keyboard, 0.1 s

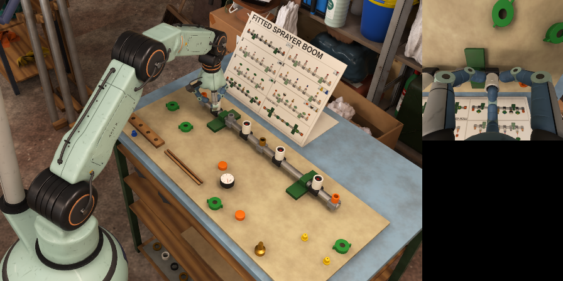R 5 1024 1191, 1 100 1, -18 -1 98, 25, tips 0 -21 133, 19 11 133, -16 9 131. Base. Camera 1104, 0 71 70, 100 0 0

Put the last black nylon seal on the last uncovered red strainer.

> r6 z8
